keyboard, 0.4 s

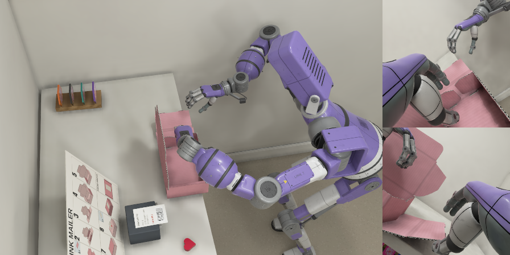R 31 1468 1357, -67 70 -26, -65 -72 -25, 59, tips 15 10 124, 21 83 125, 5 84 125, -12 84 122. L -12 1422 1128, -8 96 26, 15 27 -95, 52, tips 15 -13 124, 21 -81 125, 4 -81 125, -13 -81 122. Base. Camera 1559, 1 76 65, 100 -1 0

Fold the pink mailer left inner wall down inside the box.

R> x13 thumb 1 14 -2 index 0 -8 -1 middle 0 -5 0 ring 0 -2 0 L> a17 f42 w67 i7 j4 z22 thumb 0 4 0 index 0 -4 0 middle 0 -5 0 ring 0 -5 0
